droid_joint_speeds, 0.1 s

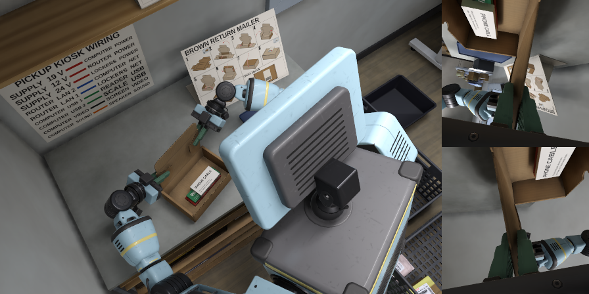R joints 61 37 -43 82 106 -65 -68, 554 -133 975, 12 87 -48, -99 10 -7, 8. L joints 68 16 -41 64 98 -77 -73, 571 24 980, -7 -87 -48, 99 -12 6, 8. Torso joints 483. Base. Camera 67 326 2134, 30 -37 -88, -84 -53 -6

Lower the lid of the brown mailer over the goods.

[-0.33, 0.18, 0.09, 0.37, -0.16, 0.53, -0.67, 0.95, -0.32, 0.11, 0.05, 0.50, -0.26, 0.48, -0.53, 0.96, 0.002, 0.000, 0.000, 0.00]
